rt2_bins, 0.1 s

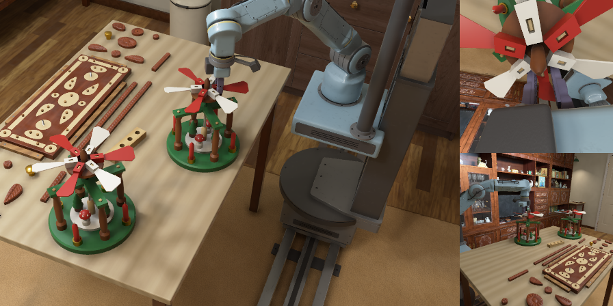R 351 546 228, 0 0 -100, 50 -87 0, 21. Base. Camera -42 1715 1163, 20 -69 -69, -93 -35 8

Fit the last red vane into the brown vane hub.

0 128 129 133 128 128 128 182 128 128 128
